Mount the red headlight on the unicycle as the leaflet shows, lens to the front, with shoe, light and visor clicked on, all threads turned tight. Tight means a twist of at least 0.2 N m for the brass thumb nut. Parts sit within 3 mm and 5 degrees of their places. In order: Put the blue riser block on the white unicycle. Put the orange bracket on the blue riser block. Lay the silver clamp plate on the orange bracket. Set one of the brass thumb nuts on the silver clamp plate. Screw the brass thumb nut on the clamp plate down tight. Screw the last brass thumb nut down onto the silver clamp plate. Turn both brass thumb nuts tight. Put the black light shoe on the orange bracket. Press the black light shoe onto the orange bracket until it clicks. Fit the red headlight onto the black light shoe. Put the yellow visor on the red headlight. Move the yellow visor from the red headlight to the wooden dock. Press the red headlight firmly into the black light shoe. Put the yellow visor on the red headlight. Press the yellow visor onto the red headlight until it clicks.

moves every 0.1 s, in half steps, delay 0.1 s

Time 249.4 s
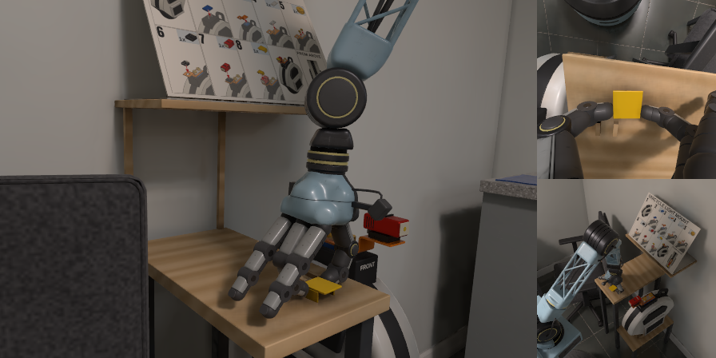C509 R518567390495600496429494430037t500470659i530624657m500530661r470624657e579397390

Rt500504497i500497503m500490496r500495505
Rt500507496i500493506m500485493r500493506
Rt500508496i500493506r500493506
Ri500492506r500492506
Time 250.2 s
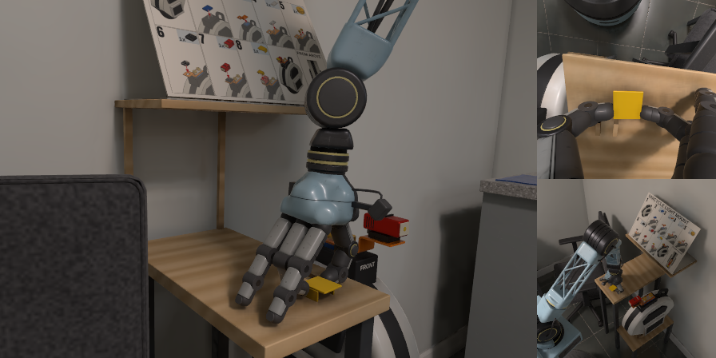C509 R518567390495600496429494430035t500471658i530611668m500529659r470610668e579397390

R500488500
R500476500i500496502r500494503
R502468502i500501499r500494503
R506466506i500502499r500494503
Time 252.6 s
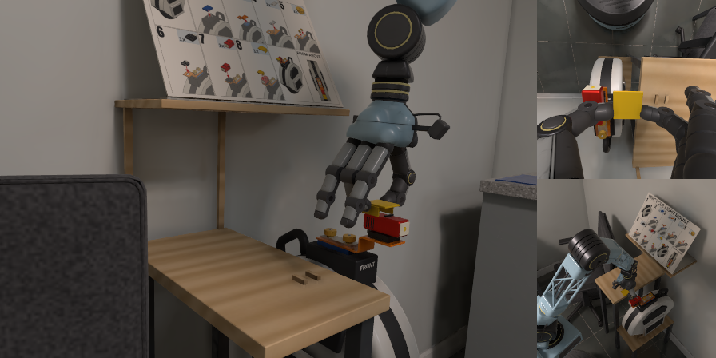C509 R546541415494600497422494438035t500471658i530600674m500529659r470595676e613381385

R553508544
R540512533
R523514520
R507510509
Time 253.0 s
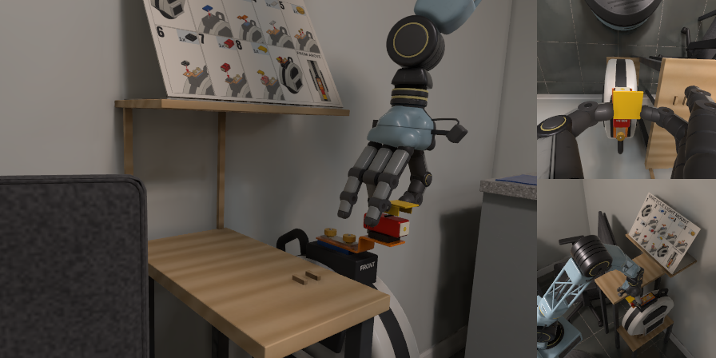C509 R555543422494600497422494438035t500471658i530600674m500529659r470595676e620382388

hold
hold
hold
R498506496507500490500e480502499
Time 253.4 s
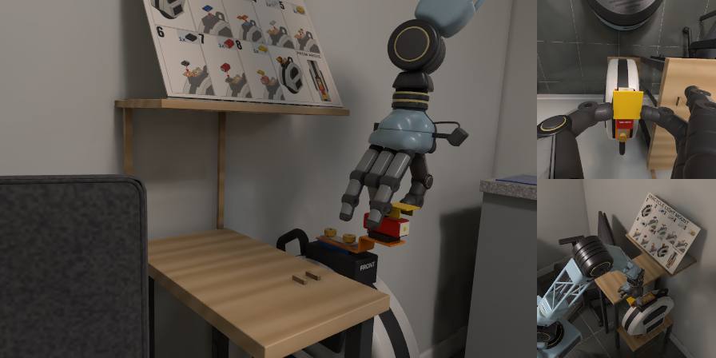C509 R556543423495600497422494438035t500471658i530600674m500529659r470595676e620382389

R496510496511500483500
R494510496511500485500
R498506500
R506504502
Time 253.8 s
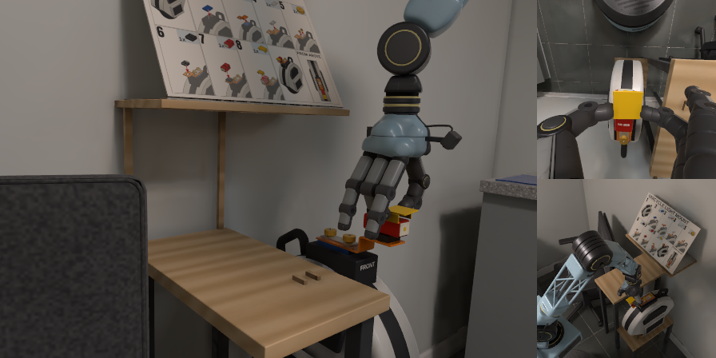C509 R555545423503600503422504438035t500471658i530600674m500529659r470595676e614382388

R506504504498500502500
R502504502494500506500
R502506500493500510500
R502504500495500508500
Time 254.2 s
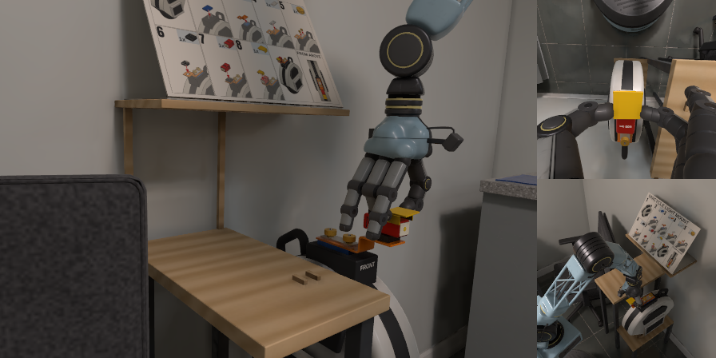C509 R556546423501600500422501438035t500471658i530600674m500529659r470595676e614383389

hold
hold
hold
R500504502498500502500t500510495i500499500m500484494
R500508502496500504500m500483493
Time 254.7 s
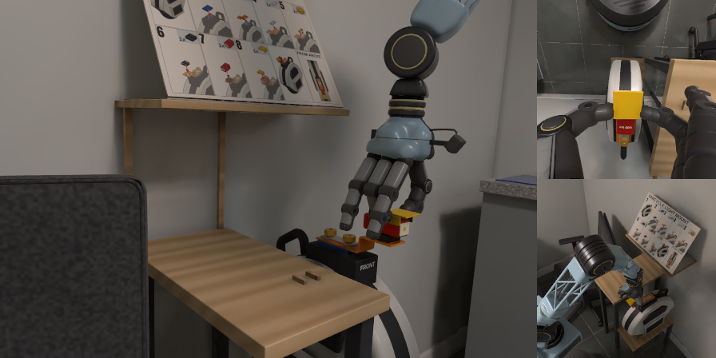C509 R556546423499600499422498438035t500471658i530600674m500529659r470595676e617384390

R500510502496500504500i500498500
R500508500i500497501
R500508500i500496502
R500508500
